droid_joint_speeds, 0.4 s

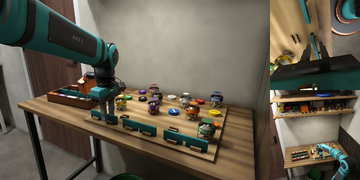R joints -11 -22 130 0 72 -74, 409 69 37, 0 1 -100, -100 8 0, 29. Camera -65 -295 331, 84 44 -31, 46 -89 -2

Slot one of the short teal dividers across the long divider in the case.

[0.00, 0.00, -0.02, 0.00, 0.03, 0.00, 1.00]
